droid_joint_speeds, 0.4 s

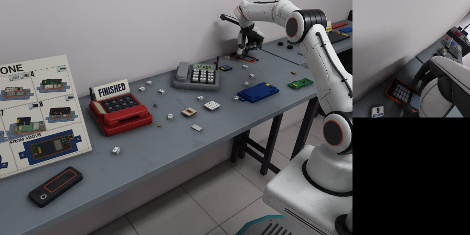R joints 30 50 54 -51 63 51, 726 -478 13, 5 0 -100, 14 -99 1, 32, tips 22 29 160, 22 104 161, 9 62 106, -14 57 94, -30 56 84. Torso joints 385. Base. Camera -55 822 616, 57 -59 -56, -71 -71 2

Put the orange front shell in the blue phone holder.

[0.00, 0.02, 0.02, -0.01, -0.04, 0.05, 0.76, 0.000, 0.000, 0.000, 0.000, 0.000, 0.000, 0.000, 0.000, 0.000, 0.000, 0.000, 0.000, 0.000, 0.000, 0.000, 0.000, 0.000, 0.000, 0.000]
